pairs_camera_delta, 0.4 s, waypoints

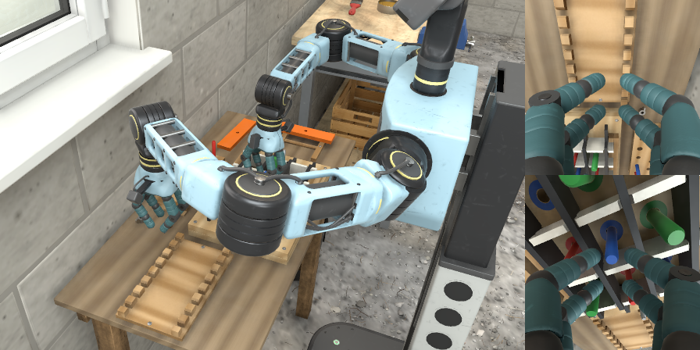R -2 0 1303, -12 85 51, 74 42 -53, 21, tips 19 -19 131, 19 19 131, -19 18 131, -19 -18 131. L -200 87 1048, -4 80 59, -93 -25 27, 13, tips 19 15 131, 19 -15 131, -19 -15 131, -19 14 131. Base. Camera 836, 4 -81 -59

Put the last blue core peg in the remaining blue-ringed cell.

R: position x=-32 y=-35 z=+4 grip=+1 thumb thumb_x=+0 thumb_y=+0 thumb_z=+0 index index_x=+0 index_y=+0 index_z=+0 middle middle_x=+0 middle_y=+0 middle_z=+0 ring ring_x=+0 ring_y=+0 ring_z=+0 | L: position x=+0 y=+0 z=+0 grip=-1 thumb thumb_x=+0 thumb_y=+0 thumb_z=+0 index index_x=+0 index_y=+0 index_z=+0 middle middle_x=+0 middle_y=-1 middle_z=+0 ring ring_x=+0 ring_y=+0 ring_z=+0 | base forward=+0 left=+0 turn_left=+0.0
